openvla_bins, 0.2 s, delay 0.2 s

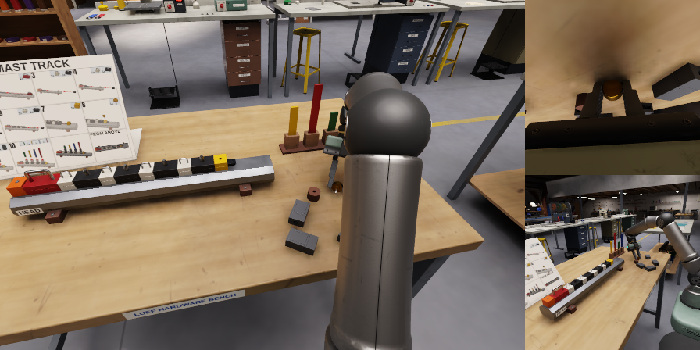R 199 26 676, -21 97 13, 93 24 -28, 27. Base. Head -10 41. Camera 1330, 0 -76 -66

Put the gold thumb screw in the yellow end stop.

119 117 120 145 129 120 1 128 128 128 128 128
